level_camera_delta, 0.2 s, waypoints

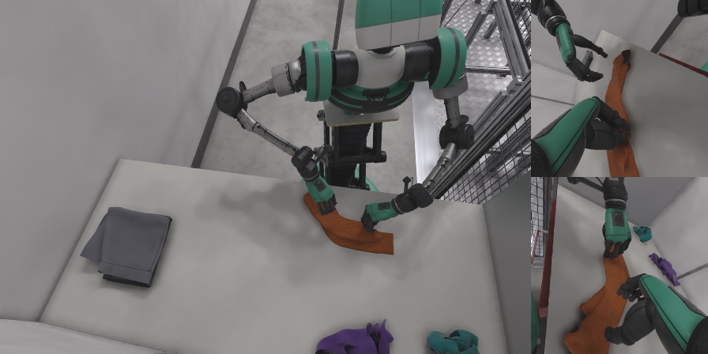R 137 1036 476, 1 100 0, 62 0 -78, 62, tips 15 8 124, 21 85 125, 4 85 125, -12 86 122, -28 88 109. L 310 1082 392, -11 94 -32, 98 4 -21, 0, tips 15 -41 125, 26 -51 126, 4 -53 127, -13 -47 122, -27 -49 109. Base. Camera 1950, -7 87 49, 100 8 0

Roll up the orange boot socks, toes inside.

R500500500500500500499t500500500i500501500r500500500l501499500 L509500493500500500500t502478492i494511495m501510495r500500500l500500500 B500500500
